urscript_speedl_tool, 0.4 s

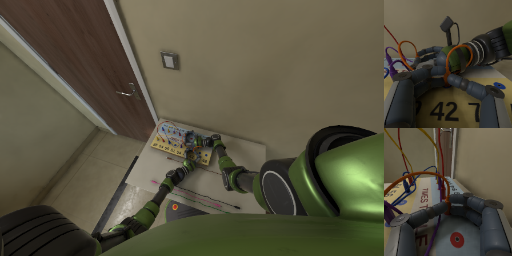R -53 842 473, -82 13 55, 54 -13 83, 2, tips 0 -9 126, 12 10 130, -12 10 131. L 16 841 360, 29 3 96, 95 11 -29, 2, tips 0 8 126, 12 -11 131, -12 -12 131. Base. Camera 896, 0 84 54, 100 0 0

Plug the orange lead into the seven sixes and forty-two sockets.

speedl(in_tool([0.018, 0.006, -0.010, 0.01, 0.00, 0.00]), a=5) # right
rq_move(227) # right
set_thumb([0.000, -0.051, 0.030]) # right
set_index([0.000, 0.044, 0.019]) # right
set_middle([0.000, 0.045, 0.021]) # right
speedl(in_tool([0.021, -0.002, -0.003, 0.00, 0.00, 0.00]), a=5) # left
rq_move(227) # left
set_thumb([0.000, 0.051, 0.029]) # left
set_index([0.000, -0.050, 0.021]) # left
set_middle([0.000, -0.043, 0.021]) # left
set_base([0.000, 0.000, 0.000])
